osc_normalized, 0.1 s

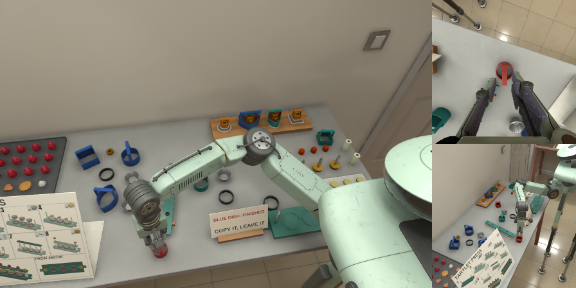R 324 563 98, 0 0 -100, -30 96 0, 30. Base. Camera -62 455 969, 64 -12 -76, -17 -99 1

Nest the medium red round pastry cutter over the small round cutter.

[0.000, 0.000, 0.000, 0.000, 0.000, 0.000, 0.50, 0.000, 0.000, 0.000]
